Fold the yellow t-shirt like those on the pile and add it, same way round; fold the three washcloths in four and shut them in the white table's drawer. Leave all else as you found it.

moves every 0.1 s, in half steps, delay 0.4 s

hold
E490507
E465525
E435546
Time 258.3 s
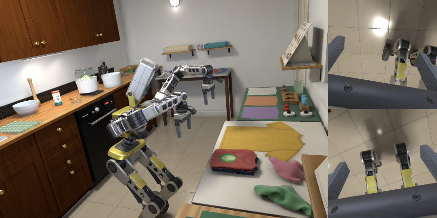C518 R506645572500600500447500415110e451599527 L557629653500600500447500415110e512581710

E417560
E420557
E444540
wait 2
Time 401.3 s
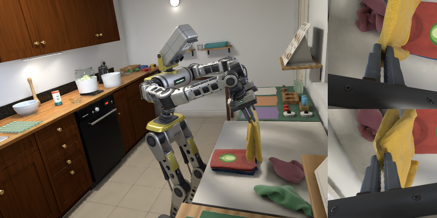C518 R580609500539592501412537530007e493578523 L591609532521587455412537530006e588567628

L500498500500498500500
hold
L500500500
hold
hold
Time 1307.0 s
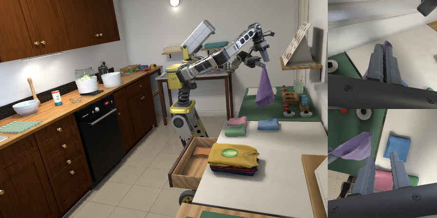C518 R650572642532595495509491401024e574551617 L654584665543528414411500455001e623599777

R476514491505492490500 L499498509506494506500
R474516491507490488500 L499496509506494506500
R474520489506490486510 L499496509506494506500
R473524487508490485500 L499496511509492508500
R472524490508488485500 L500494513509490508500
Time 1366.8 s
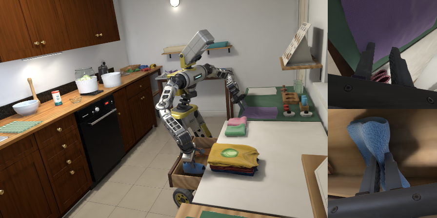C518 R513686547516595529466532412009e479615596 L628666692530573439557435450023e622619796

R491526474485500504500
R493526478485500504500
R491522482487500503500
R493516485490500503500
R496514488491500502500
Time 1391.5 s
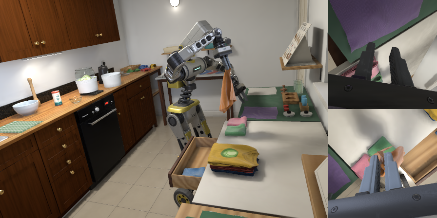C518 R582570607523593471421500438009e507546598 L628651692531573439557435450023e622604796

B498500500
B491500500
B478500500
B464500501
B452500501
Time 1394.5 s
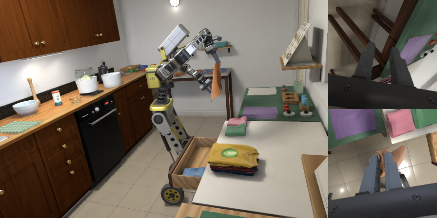C518 R583570681534593485459500409009e522546638 L585651777555573461574435482023e530604867

L500500498 B500500513
R500500496 L502500498 B504500501
B515500490
B529499480
B541499472
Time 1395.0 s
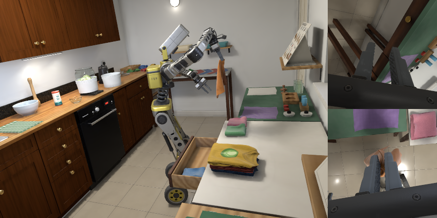C518 R593570700536593491476500403009e540546646 L578651794561573470576435495023e510604873

R504502498 L504502498 B551499466
B558498461
B561498459
B559498460
B555498463
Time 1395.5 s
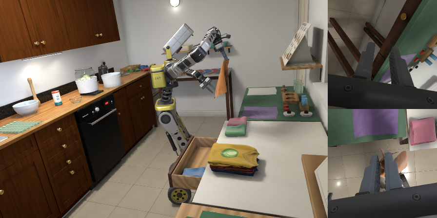C518 R601570694536593489471500404009e546546643 L591651789560573468575435491023e527604871

B547498467
B537499474
B524499483
R497498503 L497498503 B510500493
R497498503
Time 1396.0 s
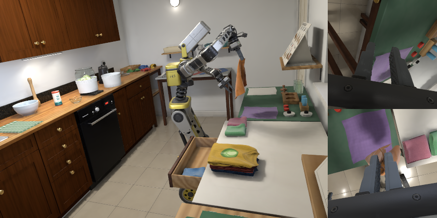C518 R624570674534593484457500410009e561546632 L628651770554574459573435480023e576604861

hold
hold
hold
hold
hold
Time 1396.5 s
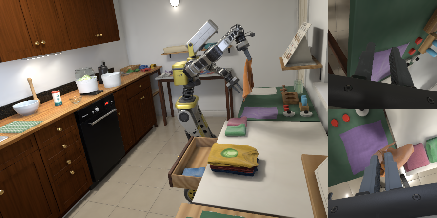C518 R631570666533593483452500412009e566546627 L640651761552574456572435476023e593604855

hold
hold
hold
hold
hold
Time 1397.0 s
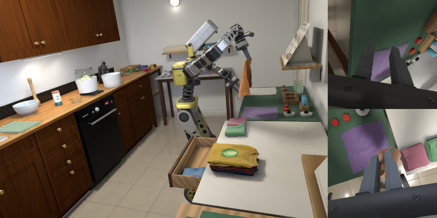C518 R630570666533593482452500412009e566546628 L640651762552573456572435476023e593604855

hold
hold
hold
hold
hold
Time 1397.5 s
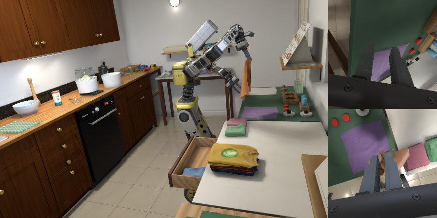C518 R630570666533593482452500412009e566546628 L640651761552573456572435476023e593604855

hold
hold
hold
hold
hold
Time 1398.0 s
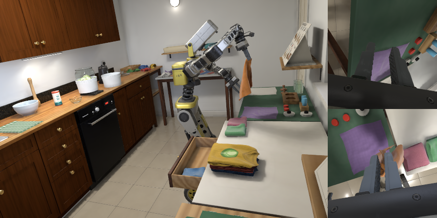C518 R630570666533593482452500412009e566546628 L640651761552573456572435476023e593604855

hold
hold
hold
hold
hold
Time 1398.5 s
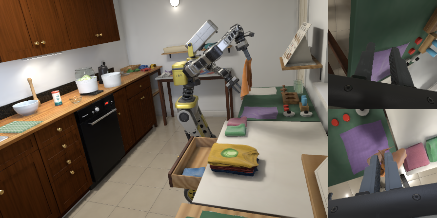C518 R630570666533593482452500412009e566546628 L640651761552573456572435476023e593604855

hold
hold
hold
hold
hold
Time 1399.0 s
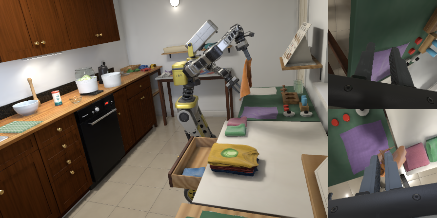C518 R630570666533593482452500412009e566546628 L640651761552573456572435476023e593604855

hold
hold
hold
hold
hold
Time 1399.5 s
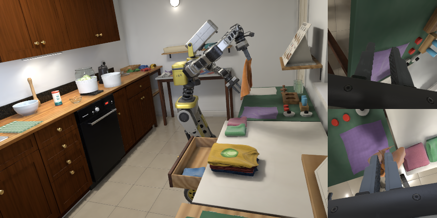C518 R630570666533593482452500412009e566546628 L640651761552573456572435476023e593604855

hold
hold
hold
hold
hold
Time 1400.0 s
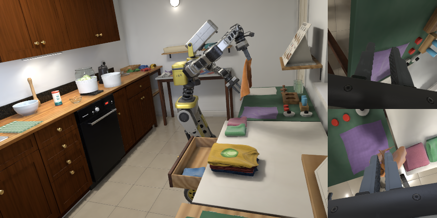C518 R630570666533593482452500412009e566546628 L640651761552573456572435476023e593604855

hold
hold
hold
hold
hold
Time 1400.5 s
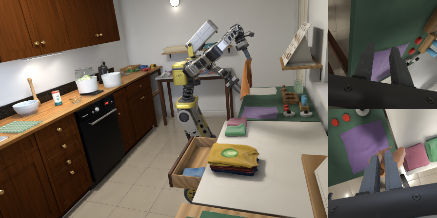C518 R630570666533593482452500412009e566546628 L640651761552573456572435476023e593604855

hold
hold
hold
hold
hold
